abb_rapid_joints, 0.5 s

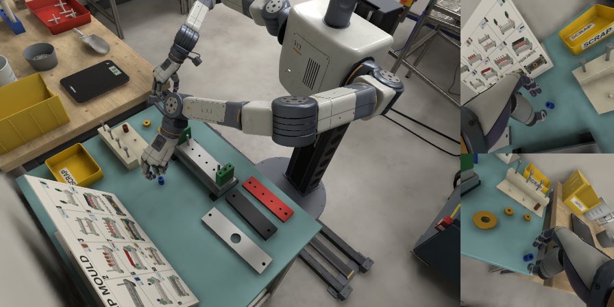R joints 60 83 -71 128 52 -58 52, 469 -335 903, 0 -1 -100, 100 4 0, 40, tips 15 19 124, 24 74 126, 6 75 125, -10 40 66, -21 39 59. L joints 104 5 -117 77 71 -69 97, 652 -13 932, 0 0 -100, -95 -30 0, 40, tips 15 -20 124, 23 -74 125, 6 -74 125, -9 -40 66, -21 -39 60. Torso joints 662. Base. Camera 784 535 1709, -36 -49 -79, -84 54 5
T_ROB_R: MoveAbsJ [60.0,83.3,-71.3,127.7,51.7,-57.6,52.0], vmax, fine, tool0;
T_ROB_R: g_MoveTo 40.2;
T_ROB_R: Set_thumb [14.8,19.3,124.4];
T_ROB_R: Set_index [24.0,74.4,125.8];
T_ROB_R: Set_middle [6.1,74.6,125.4];
T_ROB_R: Set_ring [-9.6,40.3,66.0];
T_ROB_R: Set_little [-21.4,38.6,59.1];
T_ROB_L: MoveAbsJ [104.0,4.6,-117.2,76.6,71.4,-68.5,96.7], vmax, fine, tool0;
T_ROB_L: g_MoveTo 39.8;
T_ROB_L: Set_thumb [15.1,-19.6,124.1];
T_ROB_L: Set_index [23.4,-74.3,125.4];
T_ROB_L: Set_middle [6.3,-74.5,125.0];
T_ROB_L: Set_ring [-9.5,-40.2,66.0];
T_ROB_L: Set_little [-21.5,-39.0,59.7];
Set_torso [661.6];
Set_base [0.0,0.0,0.0];

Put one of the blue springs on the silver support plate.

T_ROB_R: Set_thumb [14.6,19.3,124.2];
T_ROB_R: Set_middle [6.1,75.3,125.4];
T_ROB_R: Set_ring [-9.7,40.2,66.0];
T_ROB_R: Set_little [-20.5,38.6,58.9];
T_ROB_L: MoveAbsJ [100.0,4.4,-117.0,75.4,67.5,-68.2,98.5], vmax, fine, tool0;
T_ROB_L: g_MoveTo 40.0;
T_ROB_L: Set_thumb [14.8,-19.2,124.2];
T_ROB_L: Set_index [23.9,-74.4,125.3];
T_ROB_L: Set_middle [5.9,-74.5,125.1];
T_ROB_L: Set_ring [-9.5,-40.2,66.1];
T_ROB_L: Set_little [-21.4,-39.1,59.7];
Set_base [0.0,-0.1,0.0];
